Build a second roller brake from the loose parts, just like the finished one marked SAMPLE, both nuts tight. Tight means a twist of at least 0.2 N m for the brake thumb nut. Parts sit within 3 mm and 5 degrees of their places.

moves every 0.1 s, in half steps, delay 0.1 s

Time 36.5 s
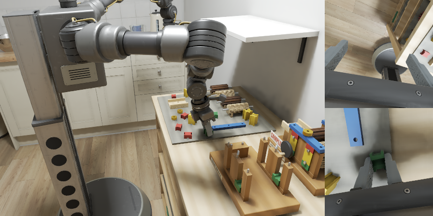C527 R540641458525597507527500404023e524538403 L505594609500600500531500405110e450505628

hold
hold
R502502501
R500504500
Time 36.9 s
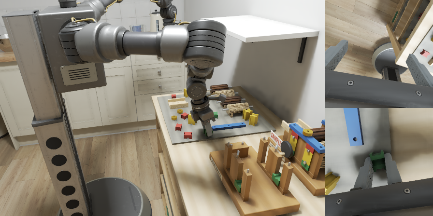C527 R540640458525597507527500404023e524538403 L505593609500600500531500405110e450505628

R500508500e499518493
R500508500e498522490
R500510500e499520493
R500510500
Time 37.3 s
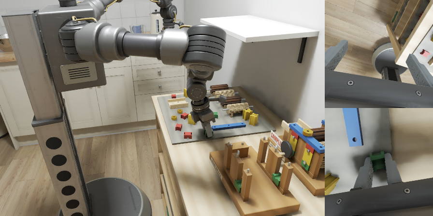C527 R540642458525597507527500404023e524541402 L505593609500600500531500405110e450504628

R500500500
hold
hold
hold
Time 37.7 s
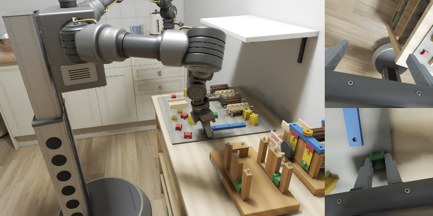C527 R540642458525597507527500404023e524541401 L505593609500600500531500405110e450505628

hold
hold
R500500500500500500516
hold
hold
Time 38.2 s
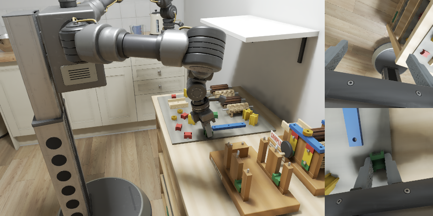C527 R540642458525597507527500404023e524541401 L505593609500600500531500405110e450505628

hold
hold
hold
R498494499496500513500
R498490499492500530500
